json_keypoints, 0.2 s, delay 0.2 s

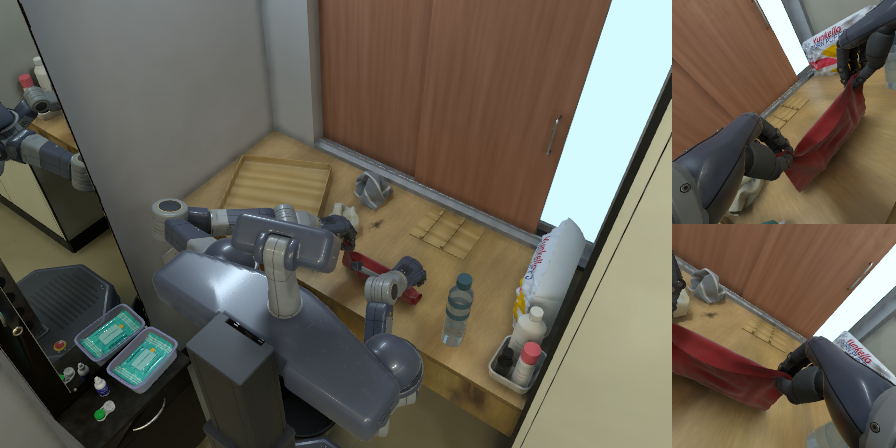R 503 -5 923, 34 10 -93, 94 -4 34, 0, tips 15 44 122, 22 53 126, 4 50 124, -13 47 122, -28 49 109. L 505 194 924, 22 -27 -94, -85 41 -32, 0, tips 15 -42 123, 21 -55 126, 4 -52 124, -13 -48 122, -28 -50 109. Base. Camera -453 -498 2235, 55 43 -72, 60 -80 -1
{"right": {"points": [461.5, -16.2, 1035.6, 493.3, -4.4, 920.0, 512.1, -5.1, 926.9], "thumb": [15.4, 44.0, 122.3], "index": [21.7, 52.9, 125.5], "middle": [4.2, 50.4, 124.4], "ring": [-12.9, 47.4, 121.6], "little": [-27.9, 49.3, 109.1]}, "left": {"points": [478.4, 226.3, 1036.4, 496.1, 198.5, 920.6, 513.2, 190.3, 927.0], "thumb": [15.1, -42.0, 123.2], "index": [21.1, -54.5, 126.0], "middle": [3.8, -52.5, 124.2], "ring": [-12.9, -48.2, 121.9], "little": [-27.7, -50.1, 109.3]}, "base": [0.0, 0.0, 0.000]}

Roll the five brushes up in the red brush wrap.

{"right": {"points": [461.4, -16.0, 1035.9, 493.3, -4.2, 920.4, 512.0, -4.9, 927.2], "thumb": [17.2, 57.9, 116.2], "index": [20.0, 41.0, 120.4], "middle": [4.5, 46.7, 122.5], "ring": [-12.9, 47.3, 121.6], "little": [-27.7, 50.0, 109.1]}, "left": {"points": [478.3, 226.4, 1036.6, 496.1, 198.7, 920.8, 513.2, 190.4, 927.1], "thumb": [15.9, -48.1, 120.8], "index": [20.5, -47.9, 123.8], "middle": [3.8, -52.3, 124.1], "ring": [-12.9, -48.1, 121.9], "little": [-27.6, -50.6, 109.3]}}
